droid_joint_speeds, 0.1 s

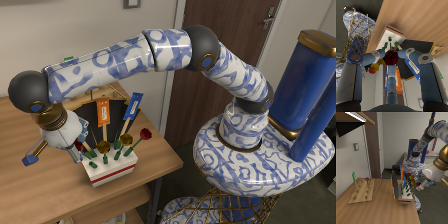R joints -6 48 -13 59 -7 89 85, 584 -69 230, -28 -27 -92, 8 -96 26, 30, tips 0 -24 145, 20 11 145, -20 11 145. Torso joints 576. Base. Camera 663 442 762, -44 -65 -62, -87 47 12

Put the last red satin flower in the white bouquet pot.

[0.09, 0.42, 0.03, -0.56, 0.08, 0.36, -0.01, 0.89, 0.000, 0.000, 0.000, 0.000, 0.000, 0.000, 0.000, 0.000, 0.000, -0.001, 0.000, 0.000, 0.00]
